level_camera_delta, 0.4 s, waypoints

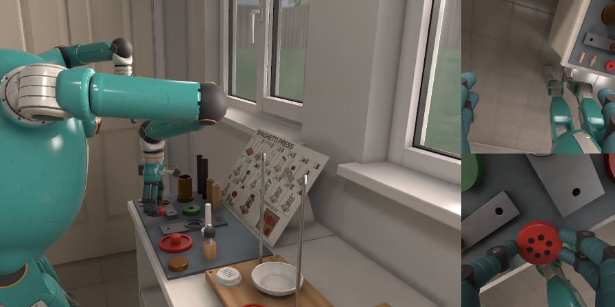R -222 460 1055, 0 100 1, -13 1 -99, 40, tips 0 -29 145, 12 29 147, -12 28 146. L -374 234 1345, 0 100 0, 57 -1 -82, 126, tips 0 75 145, 12 -74 147, -12 -74 147. Base. Camera 521, 0 27 96, 100 -1 0

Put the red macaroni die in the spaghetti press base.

R554470369499532501485t500513497i500489498m500491497 L500500500 B500500500
